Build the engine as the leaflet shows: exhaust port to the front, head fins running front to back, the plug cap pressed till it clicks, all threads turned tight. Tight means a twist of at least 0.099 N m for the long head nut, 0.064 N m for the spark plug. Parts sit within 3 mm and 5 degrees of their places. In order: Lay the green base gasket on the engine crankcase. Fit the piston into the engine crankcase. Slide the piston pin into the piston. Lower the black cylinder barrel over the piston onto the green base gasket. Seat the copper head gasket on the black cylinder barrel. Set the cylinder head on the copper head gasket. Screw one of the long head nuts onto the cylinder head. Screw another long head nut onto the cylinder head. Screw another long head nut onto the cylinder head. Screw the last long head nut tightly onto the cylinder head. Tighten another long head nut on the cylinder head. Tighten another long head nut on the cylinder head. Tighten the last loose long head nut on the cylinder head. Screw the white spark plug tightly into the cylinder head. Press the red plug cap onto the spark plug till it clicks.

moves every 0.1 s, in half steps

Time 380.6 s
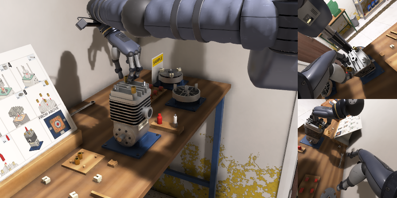C525 R472573560500600500432500427096t515488623i524604625m507606625r490540566l479539559e565520579 L482593490500600500415500553023t515472624i524434625m507433626r490459561l478461556e497538438

L500496500i500501500r500501503
L500490500r500500502l500500502
L499480498500496500500r500500502e496474493
L495470495500488500500r500499502l500500501
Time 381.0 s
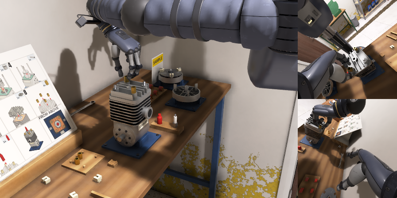C525 R472573560500600500432500427096t515488623i524604625m507606625r490540566l479539559e565520579 L482590490500600500415500553022t515472625i524435625m506435625r490461564l479461559e497536438

L489466487500474500500
L483468479500458500500
L473478470500438500500
L468488465500424500500e460492409
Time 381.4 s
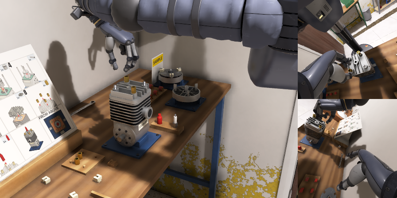C525 R472573560500600500432500427096t515488623i524604625m507606625r490540566l479539559e565520579 L478583486500600500403500524022t515472625i524435625m506435625r490460566l479461559e492533428

L465494462500418500500e462494395
L465498460502416501500e468496386
L465502460502414499500e475502386
L465504462501414498500e484498388
